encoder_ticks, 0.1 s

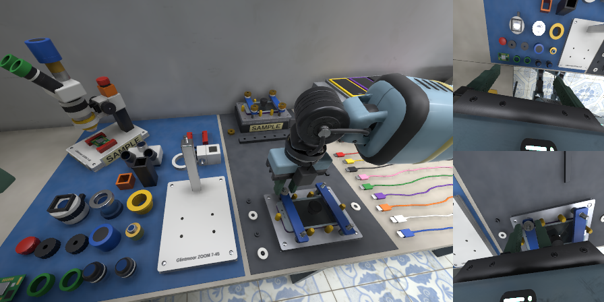R joints 130 41 -94 118 -85 87 -109, 447 -152 55, 0 1 -100, 11 -99 -1, 28. L joints 159 67 -83 126 127 -112 67, 335 300 264, 1 1 -100, 0 -100 -1, 110. Torso joints 318. Base. Camera 223 -2 413, 71 -2 -71, -3 -100 0
3522,2512,977,3391,1076,3042,804,28,3858,2806,1102,3480,3488,769,2816,110,318,0,0,2048

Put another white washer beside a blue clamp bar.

3538,2510,993,3389,1099,3059,805,28,3858,2806,1102,3480,3488,769,2816,110,318,0,0,2048
